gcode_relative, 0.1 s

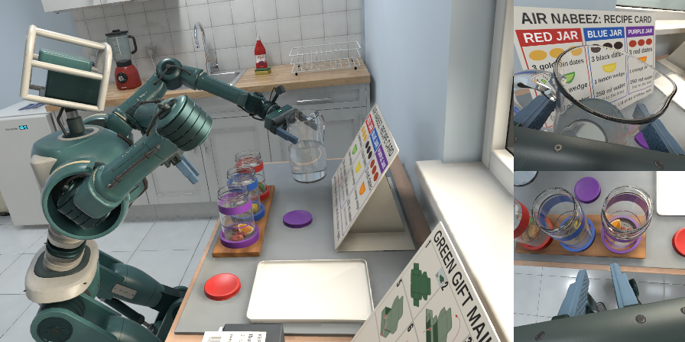R 296 -69 202, 47 -6 -88, -12 -99 0, 31. L 658 56 215, 53 -76 -37, -84 -54 -8, 101. Base. Camera 265 -1125 637, 17 90 -39, 96 -24 -12

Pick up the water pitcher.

T2 G91 G1 X-2.2 Y-1.0 Z1.3 A0.5 B-0.7 C-4.1 S91.8
